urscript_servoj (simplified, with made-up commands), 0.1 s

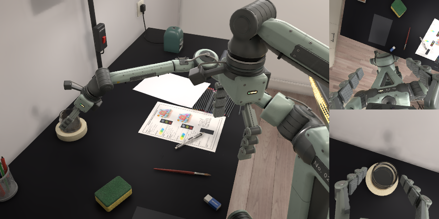R joints 116 50 -122 60 -95 55 -139, 779 -530 69, 57 -29 -77, -45 -89 0, 97. L joints 158 4 -116 68 -22 105 -124, 406 -41 349, 0 0 -100, 0 -100 0, 116. Torso joints 148. Camera 643 355 764, -19 -76 -62, -97 24 1
right: servoj([2.0195, 0.8675, -2.1329, 1.0478, -1.6523, 0.9657, -2.4337])
right: rq_move(42)
left: servoj([2.7605, 0.0729, -2.0320, 1.1786, -0.3841, 1.8301, -2.1705])
left: rq_move(0)
set_torso([0.148])

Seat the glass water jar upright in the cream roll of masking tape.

right: servoj([2.0968, 0.8987, -2.1273, 1.1238, -1.6708, 1.0386, -2.4138])
left: servoj([2.7611, 0.0734, -2.0319, 1.1795, -0.3843, 1.8295, -2.1703])
